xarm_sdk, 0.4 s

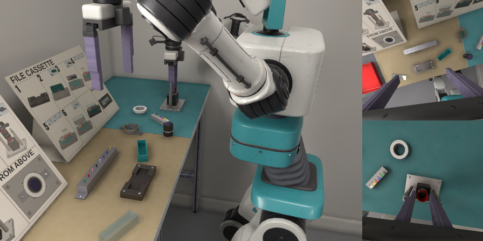R 463 -275 945, 0 0 -100, 18 -98 0, 36. L 399 268 1169, 0 0 -100, 0 -100 0, 128. Base. Camera 0 879 1404, 31 -84 -44, -94 -35 2
right.set_servo_cartesian([463.2, -275.2, 945.1, 180.0, 0.0, 10.4])
right.set_gripper_position(238)
left.set_servo_cartesian([399.1, 267.6, 1169.3, 180.0, 0.0, 0.1])
left.set_gripper_position(850)
base.move(0.0, 0.0, 0.0)

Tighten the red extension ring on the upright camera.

right.set_servo_cartesian([462.9, -275.0, 944.6, 180.0, 0.0, 16.6])
right.set_gripper_position(0)
left.set_servo_cartesian([399.1, 267.4, 1169.4, 180.0, 0.0, 0.1])
